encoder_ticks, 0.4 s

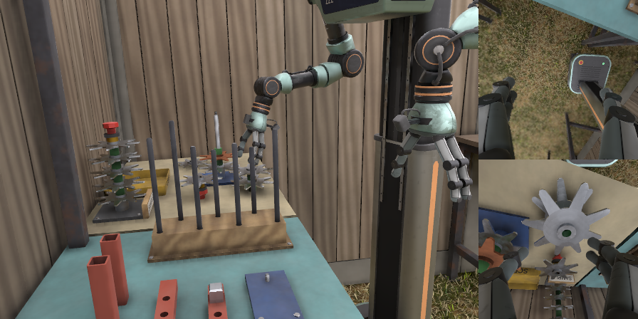R joints -33 6 117 6 -63 -90, 320 -250 117, 36 3 -93, -5 100 2, 91, tips 0 -56 146, 12 53 147, -12 52 146. L joints -53 69 131 39 -62 134, 202 363 188, 0 0 -100, 0 -100 0, 126, tips 0 75 145, 12 -74 147, -12 -74 147. Torso joints 932. Base. Camera 755 866 422, -33 -91 -25, -93 36 -5
1678,2116,3377,2118,1335,1023,91,0,-56,146,12,53,147,-12,52,146,1441,2831,3542,2492,1337,3572,126,0,75,145,12,-74,147,-12,-74,147,932,0,0,2048

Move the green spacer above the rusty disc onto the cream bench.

1707,2220,3382,2099,1277,1253,64,0,-45,146,12,34,147,-12,32,146,1442,2831,3542,2492,1337,3572,126,0,75,145,12,-74,147,-12,-74,147,932,0,0,2048
